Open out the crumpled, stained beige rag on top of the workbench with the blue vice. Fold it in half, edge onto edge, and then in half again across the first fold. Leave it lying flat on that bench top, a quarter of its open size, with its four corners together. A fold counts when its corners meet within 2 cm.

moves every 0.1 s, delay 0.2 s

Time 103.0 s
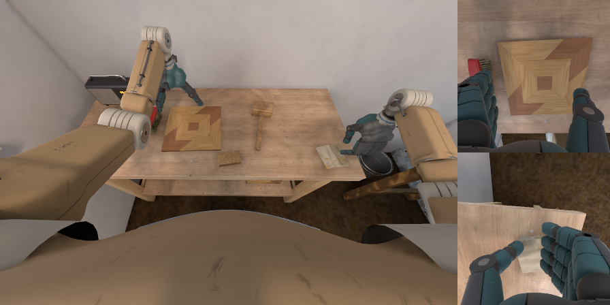C562 R644657339500600496507496400033t500466680i543525683m514525683r486525683l457525683e624588260 L441634391500600499600500498156t500597680i543407683m514407683r486407683l457407683e431583309

R499510498500499500500t500499500i500501500m500501500r500501500l500501500
Rt500499501
Rt500496502
hold
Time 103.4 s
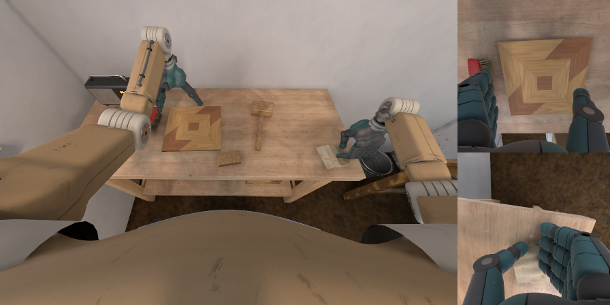C562 R644665339500600496512496401021t500475679i543522683m514522683r486522683l457522683e621590261 L441634391500600499600500498156t500597680i543407683m514407683r486407683l457407683e431583309

hold
hold
R499497499
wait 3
R500499498
R502501498
R502502498
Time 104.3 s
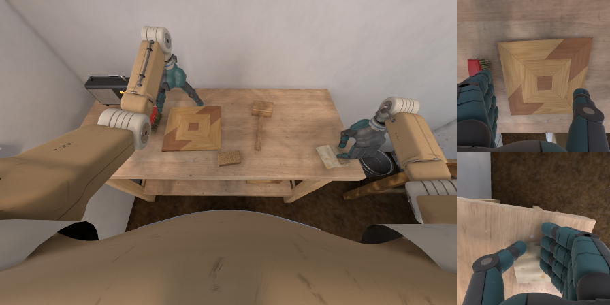C562 R644664339500600496512496401028t500471680i543525683m514525683r486525683l457525683e621590262 L441634391500600499600500498156t500597680i543407683m514407683r486407683l457407683e431583309

R500501499
R499500499
R499500498
hold
